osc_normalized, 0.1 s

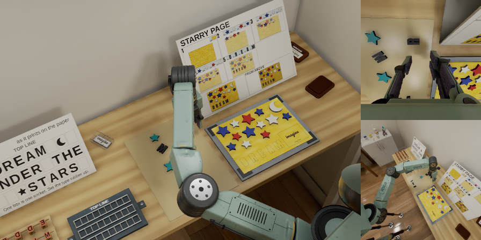R 812 -39 906, -1 -6 -100, -19 -98 6, 43. Base. Camera 112 531 2147, 48 -36 -80, -65 -76 -5

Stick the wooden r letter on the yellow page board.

[0.066, 0.016, -0.014, 0.005, 0.003, -0.009, 0.29, 0.000, 0.000, 0.000]
